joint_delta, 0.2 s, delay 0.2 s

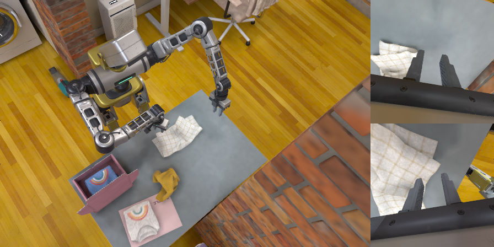R joints 90 7 -97 105 86 -81 -24, 334 54 77, 3 4 -100, -85 -53 -4, 33. L joints -27 147 -7 105 -26 35 92, 449 362 152, 22 -11 -97, 97 11 21, 30. Torso joints 430. Base. Camera 874 -293 1546, -30 30 -90, 57 82 8

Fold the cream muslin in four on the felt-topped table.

R502500498502518482510500 B500500500
